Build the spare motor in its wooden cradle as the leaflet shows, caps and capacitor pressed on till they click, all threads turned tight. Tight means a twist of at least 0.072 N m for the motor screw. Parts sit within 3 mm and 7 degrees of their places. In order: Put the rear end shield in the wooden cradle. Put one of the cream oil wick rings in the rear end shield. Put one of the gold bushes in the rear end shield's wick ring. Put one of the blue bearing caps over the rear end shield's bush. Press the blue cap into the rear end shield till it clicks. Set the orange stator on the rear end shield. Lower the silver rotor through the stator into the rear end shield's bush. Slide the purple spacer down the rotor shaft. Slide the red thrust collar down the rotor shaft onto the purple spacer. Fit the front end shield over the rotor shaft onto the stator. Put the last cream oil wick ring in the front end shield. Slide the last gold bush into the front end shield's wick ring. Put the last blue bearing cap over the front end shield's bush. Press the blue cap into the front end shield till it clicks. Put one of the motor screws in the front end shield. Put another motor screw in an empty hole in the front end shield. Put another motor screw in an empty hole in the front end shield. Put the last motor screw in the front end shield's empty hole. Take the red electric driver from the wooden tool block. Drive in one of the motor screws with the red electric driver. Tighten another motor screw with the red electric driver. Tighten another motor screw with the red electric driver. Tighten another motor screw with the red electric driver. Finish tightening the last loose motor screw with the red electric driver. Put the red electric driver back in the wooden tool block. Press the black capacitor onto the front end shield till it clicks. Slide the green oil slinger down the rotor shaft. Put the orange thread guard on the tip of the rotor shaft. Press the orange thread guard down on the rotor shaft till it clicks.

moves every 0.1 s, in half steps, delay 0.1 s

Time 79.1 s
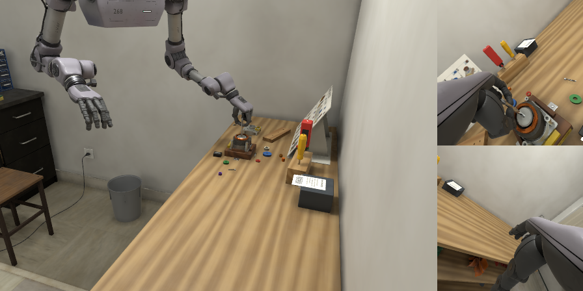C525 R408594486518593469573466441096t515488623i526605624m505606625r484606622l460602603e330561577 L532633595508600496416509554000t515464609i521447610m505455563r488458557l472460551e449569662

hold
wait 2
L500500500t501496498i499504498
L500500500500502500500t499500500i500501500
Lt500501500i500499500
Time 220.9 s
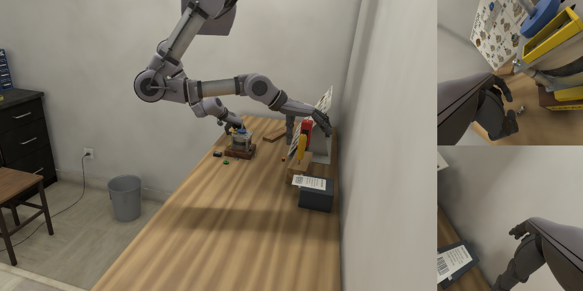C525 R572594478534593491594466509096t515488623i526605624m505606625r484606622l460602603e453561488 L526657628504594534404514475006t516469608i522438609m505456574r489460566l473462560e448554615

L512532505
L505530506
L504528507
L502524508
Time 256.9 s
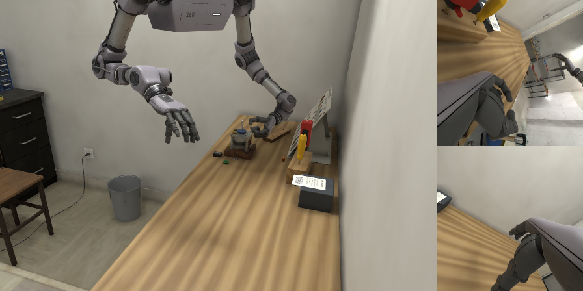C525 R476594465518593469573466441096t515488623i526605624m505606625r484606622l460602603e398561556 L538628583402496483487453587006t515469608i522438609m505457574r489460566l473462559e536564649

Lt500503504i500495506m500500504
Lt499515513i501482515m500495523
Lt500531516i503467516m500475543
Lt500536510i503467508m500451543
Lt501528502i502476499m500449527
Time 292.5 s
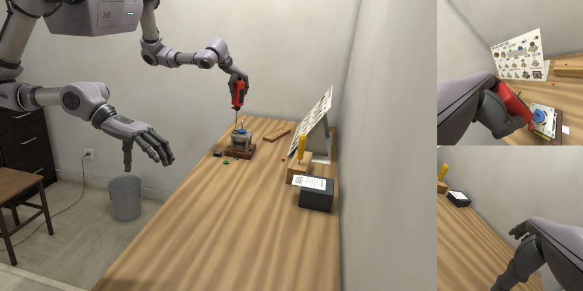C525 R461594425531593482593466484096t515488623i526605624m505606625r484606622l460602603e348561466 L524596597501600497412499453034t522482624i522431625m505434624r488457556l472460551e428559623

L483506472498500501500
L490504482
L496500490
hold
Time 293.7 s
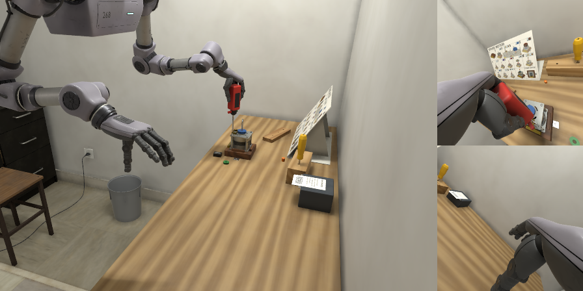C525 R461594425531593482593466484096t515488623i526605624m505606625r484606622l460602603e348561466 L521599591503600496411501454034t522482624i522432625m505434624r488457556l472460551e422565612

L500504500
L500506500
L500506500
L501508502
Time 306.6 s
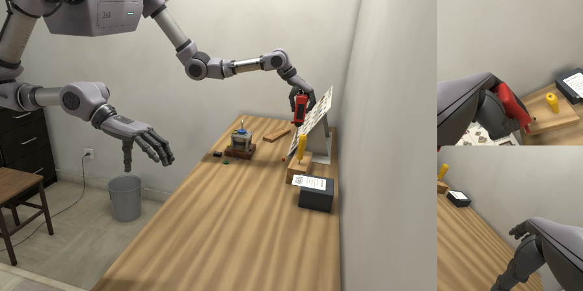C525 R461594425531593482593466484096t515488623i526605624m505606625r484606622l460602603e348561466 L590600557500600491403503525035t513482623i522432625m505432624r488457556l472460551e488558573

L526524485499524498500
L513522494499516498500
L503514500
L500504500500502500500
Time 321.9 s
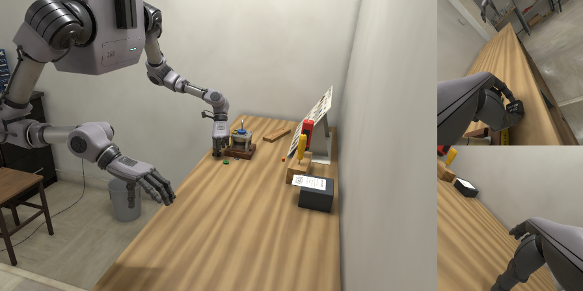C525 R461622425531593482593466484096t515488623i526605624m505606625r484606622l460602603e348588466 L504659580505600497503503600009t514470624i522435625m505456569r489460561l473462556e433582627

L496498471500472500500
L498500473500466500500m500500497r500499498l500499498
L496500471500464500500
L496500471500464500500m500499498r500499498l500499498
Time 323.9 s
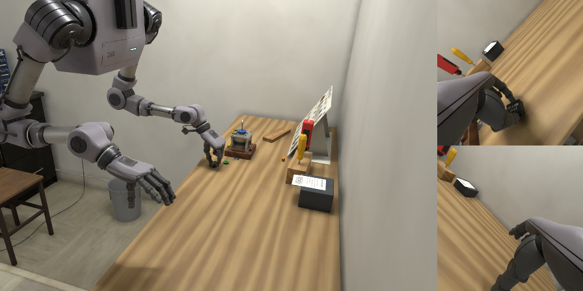C525 R461622425531593482593466484096t515488623i526605624m505606625r484606622l460602603e348588466 L501659555505600503416503553010t515470624i522435625m505455563r488457556l472460551e400598579

hold
hold
hold
hold
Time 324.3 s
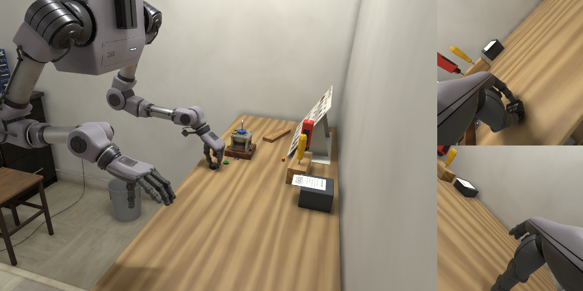C525 R461622425531593482593466484096t515488623i526605624m505606625r484606622l460602603e348588466 L501661554505600502415503553010t514470624i522435625m505455563r488457556l472459551e401598579

L500502500500502500500t502491498i499509498
Lt501497499i500503499
L500502500500502500500t500501500i500500499
L500500500i500499500
Lt500501500
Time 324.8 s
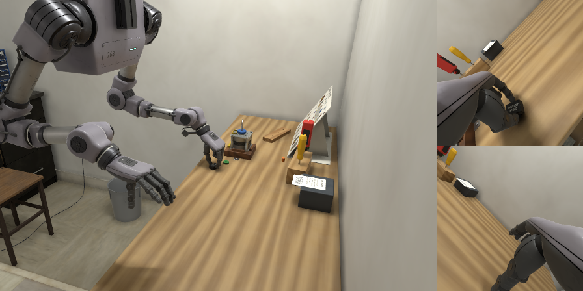C525 R461622425531593482593466484096t515488623i526605624m505606625r484606622l460602603e348588466 L501661554505600502416503554012t514471624i522434625m505455563r488457556l472459551e401598579

Li500499500
Lt500503500i500497500
Lt501508500i501493500m500501503r500501503l500501502
Lt501511500i501490500m500502507r500501505l501502505
Lt501511500i501491500m500502507r500501505l501503505
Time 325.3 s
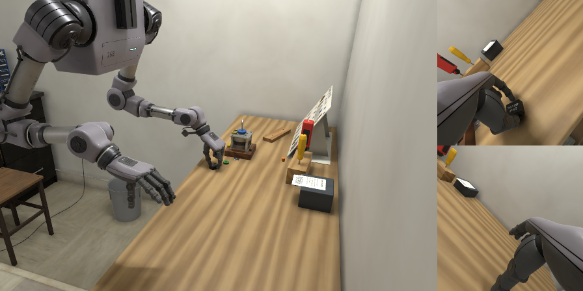C525 R461622425531593482593466484096t515488623i526605624m505606625r484606622l460602603e348588466 L501661554505600502416503554023t515479624i523426625m505456566r488458559l472461553e401598579

Li500495500m500501507r500501505l500502505
Li500499500m500500505r500501505l500501504
L498498501r500501504
L497484503502502499500t500502500i500499500
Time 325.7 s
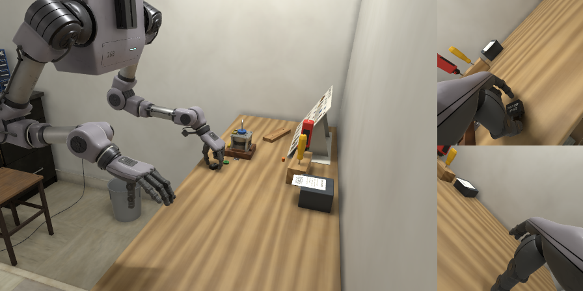C525 R461622425531593482593466484096t515488623i526605624m505606625r484606622l460602603e348588466 L501661554505600502416503554031t515485624i523422625m505457573r489459565l473463559e401598579

L497472505500506497500t500501500
L494474505501518489500
L492486507501532483500
L491492505501544477500
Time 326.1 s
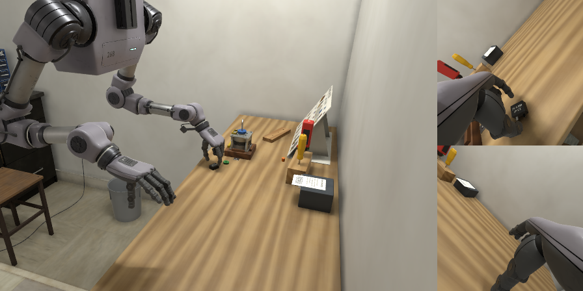C525 R461622425531593482593466484096t515488623i526605624m505606625r484606622l460602603e348588466 L500656555511599502421507561033t515486624i523421625m505457574r489460566l473463559e399597582

L491492508500550473500
L489492509501552470500
L489496512501550470500
L491498511501552470500
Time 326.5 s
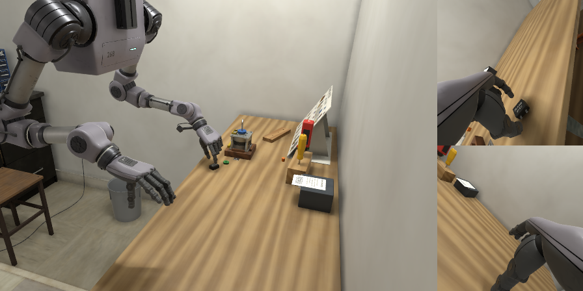C525 R461622425531593482593466484096t515488623i526605624m505606625r484606622l460602603e348588466 L498655557532595495454520586033t515486624i523421625m505457574r489460566l473463559e399591601

L491498511500552473500
L489496512500552473500
L491498514501552470500
L491500514501552470500
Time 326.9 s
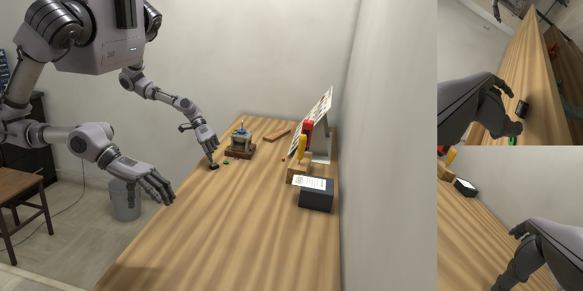C525 R461622425531593482593466484096t515488623i526605624m505606625r484606622l460602603e348588466 L497654559546587482492524597033t515486624i523421625m505457574r489460566l473463559e406584619

L491500514502554472500
L491500514502554472500
L492500512500550473500
L494500511500546476500
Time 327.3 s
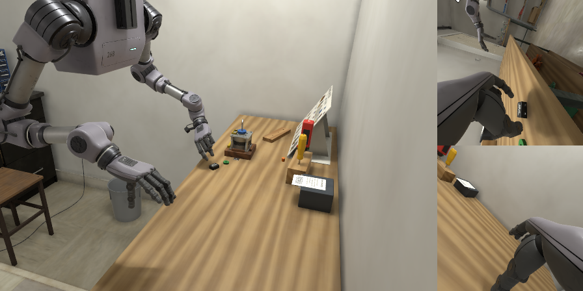C525 R461622425531593482593466484096t515488623i526605624m505606625r484606622l460602603e348588466 L495654560553578467527521594033t515486624i523421625m505457574r489460566l473463559e415579628

L495500510500542479500
L497500508500536482500
L498500507501530483500
L497500505501524486500
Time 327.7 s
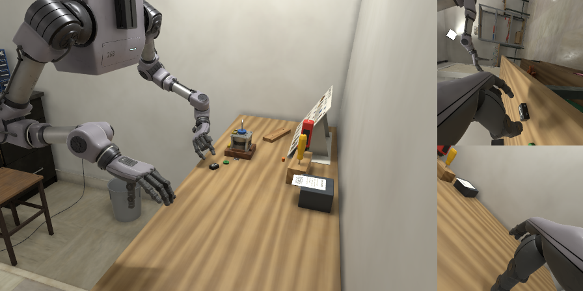C525 R461622425531593482593466484096t515488623i526605624m505606625r484606622l460602603e348588466 L494653562553569451557514581033t515486624i523421625m505457574r489460566l473463559e423577632

L497500505501518492500
L500500503502510496500
hold
L499500498500500500500
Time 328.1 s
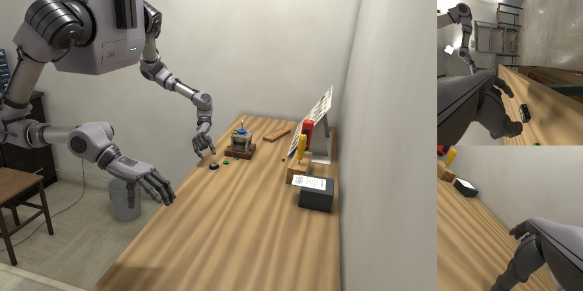C525 R461622425531593482593466484096t515488623i526605624m505606625r484606622l460602603e348588466 L494653562552567447564511576033t515486624i523421625m505457574r489460566l473463559e425577632

hold
hold
L503512492
L505524482
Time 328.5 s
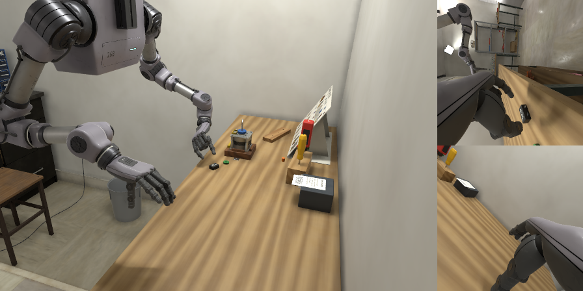C525 R461622425531593482593466484096t515488623i526605624m505606625r484606622l460602603e348588466 L494654562552567447564511576033t515486624i523421625m505457574r489460566l473463559e424578631

L510532475
L514530477500498500500
L517526480
L515520484
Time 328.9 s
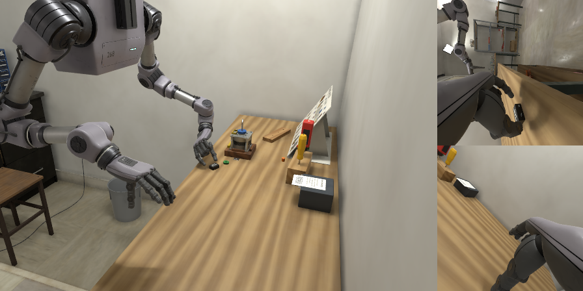C525 R461622425531593482593466484096t515488623i526605624m505606625r484606622l460602603e348588466 L497660557552567447563511577033t515486624i523421625m505457574r489460566l473463559e424586621

L512516487
L509512492
L505506496
hold
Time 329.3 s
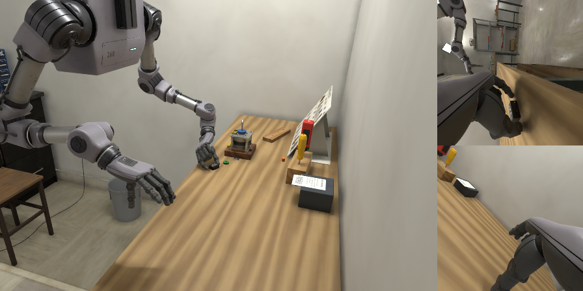C525 R461622425531593482593466484096t515488623i526605624m505606625r484606622l460602603e348588466 L499662555552567447563511577032t514486624i523421625m505457574r489460566l473463559e425589618

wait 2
Lt502497500i500503500
Lt501493500i499507500
Lt501490500i499510500
Lt501489500i499511500
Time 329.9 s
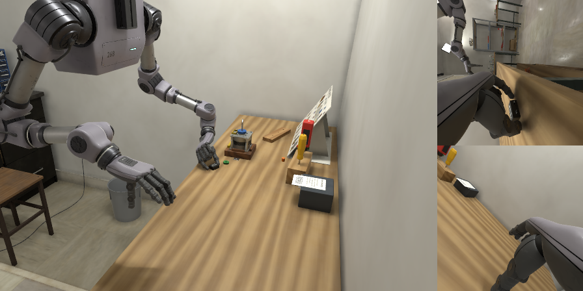C525 R461622425531593482593466484096t515488623i526605624m505606625r484606622l460602603e348588466 L499662555552567447563511577025t514481624i523425626m505457574r489460566l473463559e425589618

Lt501496499i500505499
Lt501490498i499512497m500500497r500500497l500499498
Lt502485496i499517495l500500497
Lm500500497r500500497
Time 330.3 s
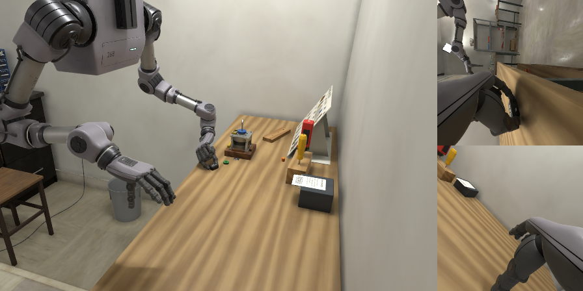C525 R461622425531593482593466484096t515488623i526605624m505606625r484606622l460602603e348588466 L499662555552567447563512576018t515476624i523429625m505457572r489459564l473462558e425589617

L500500503t502485497i499516496m500500497r500500497l500500498
L500496503m500500497l500500498
L501492502m500500497r500500497l500500498
L500486500t502490498i499510498m500500497r500499497l500499498
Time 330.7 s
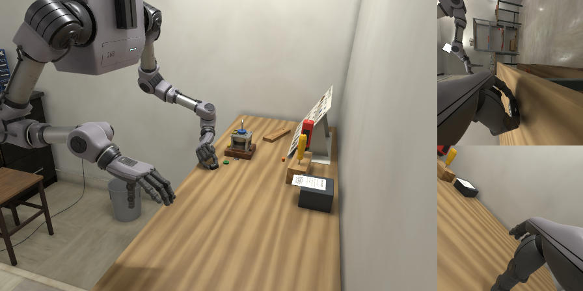C525 R461622425531593482593466484096t515488623i526605624m505606625r484606622l460602603e348588466 L499661555552567447563511577018t514476624i523430625m505457568r489459560l473462555e425589618

L502480499498496504500t502495499i500506499m500500497l500499498
L503476500498490513500m500500497r500499498l500499498
L507476502496480522500m500499498r500499498l500499498
L508478503495472531500
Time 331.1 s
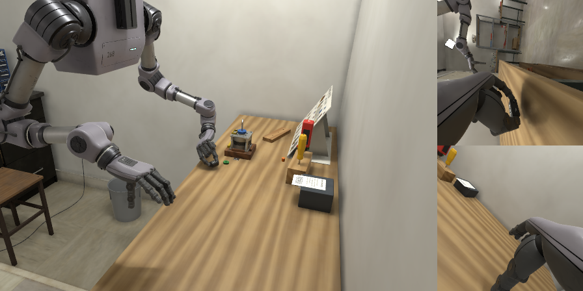C525 R461622425531593482593466484096t515488623i526605624m505606625r484606622l460602603e348588466 L499657555550571450557517581019t515477624i523429625m505456564r488458557l473461552e425587621

L508478503495464537500
L507476505495460539500
L508476506495454539500
L509474508496450538500
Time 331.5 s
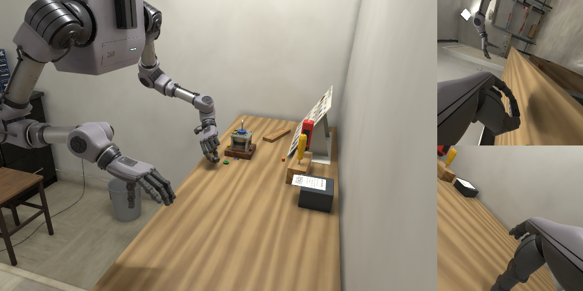C525 R461622425531593482593466484096t515488623i526605624m505606625r484606622l460602603e348588466 L500653556543580458531530590019t515477624i523429625m505456564r488458556l472461551e424584624

L509474511496450535500t501493499l500499500
L509474511496448532500t501491498i499509498m500499499
L509476513498446531500t501489498i499511498
L509476513497444527500t501488497i499512497
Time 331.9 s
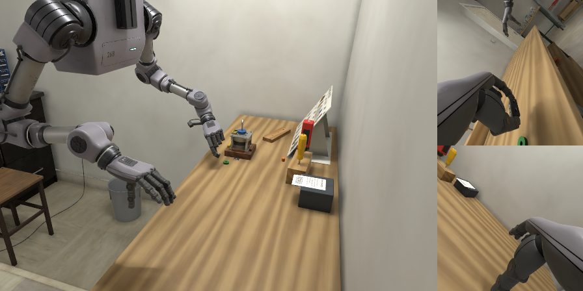C525 R461622425531593482593466484096t515488623i526605624m505606625r484606622l460602603e348588466 L503648560533590472483535592019t514476624i523430625m505455563r488458556l472460551e418580628

L508474515497442524500t502486497i499514497l500500499
L509474516497442521500t503484497i499515496r500499499
L510476518496442520500
L510478520496440517500
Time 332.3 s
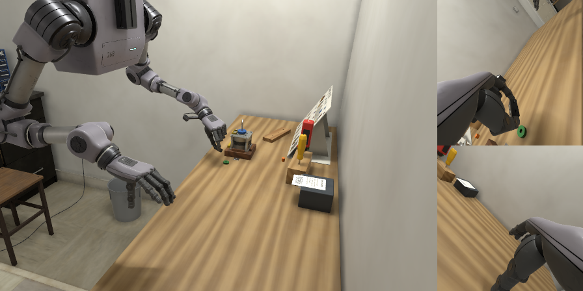C525 R461622425531593482593466484096t515488623i526605624m505606625r484606622l460602603e348588466 L504643563527595482444531577019t514476624i523430625m505455563r488457556l472460551e408581622

L510478523496438514500t503485496
L510478523495438510500
L510480523494438508500
L510480526491438505500
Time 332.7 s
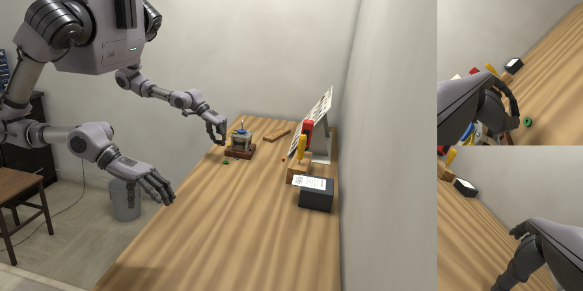C525 R461622425531593482593466484096t515488623i526605624m505606625r484606622l460602603e348588466 L506639568525596488418528549018t514476624i523430625m505455563r488457555l472460551e400584614

L510480526490436504500
L509482529490438501500
L511484528487438498500
L509486529485440498500
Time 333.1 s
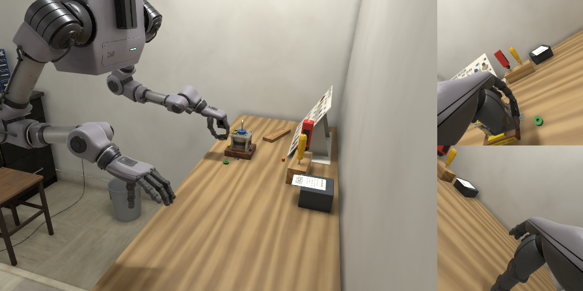C525 R461622425531593482593466484096t515488623i526605624m505606625r484606622l460602603e348588466 L508634573528596492404528508018t514476624i523430625m505455563r488457555l472460551e394588603

L509486529482440495500
L509488529481440493500
L511490528478442493500
L511490528474444491500
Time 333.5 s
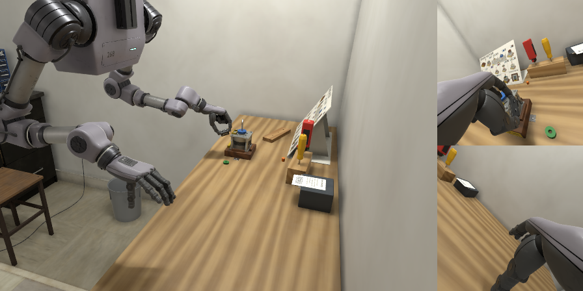C525 R461622425531593482593466484096t515488623i526605624m505606625r484606622l460602603e348588466 L510631579535593492412530464018t514476624i523430625m505455563r488457555l472460551e393590596

L511490528472446490500
L509492529470446490500t503486497i499514496
L510494526467450489500t504485496i499515495
L511496528464450489500t503487497i499513496
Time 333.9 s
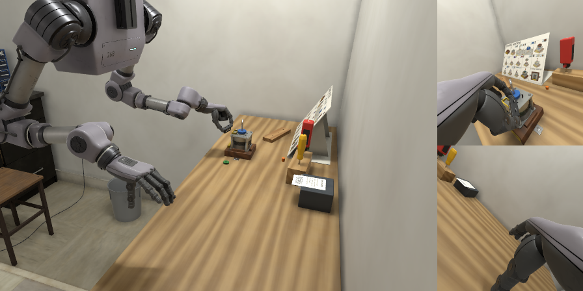C525 R461622425531593482593466484096t515488623i526605624m505606625r484606622l460602603e348588466 L513629584545589488434524429019t514476624i523430625m505455563r488457555l472460551e395592593

L512498526463452488500t503485496i499514496
L513498523461456489500t503487497i499512497
L509500522462460490500t502489498i499511498
L507502520464466492500t502494499i499506499
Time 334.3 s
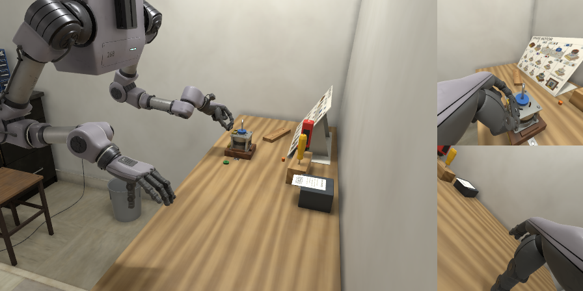C525 R461622425531593482593466484096t515488623i526605624m505606625r484606622l460602603e348588466 L516628590558579480465502406019t515476624i523430625m505455563r488457555l472460551e400594596

L514504522473474494500
L524508530485484498500r500500501l500500501
L529512533493494498500
L525516529
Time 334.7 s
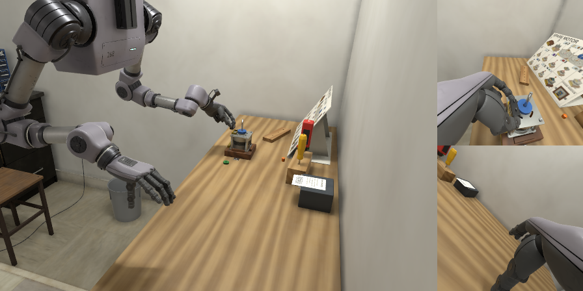C525 R461621425531593482593466484096t515488623i526605624m505606625r484606622l460602603e348588466 L519629594563574478477490403020t515477624i523429625m505455563r488457556l472460551e404593601

L515514517500500500500
hold
hold
L500500500
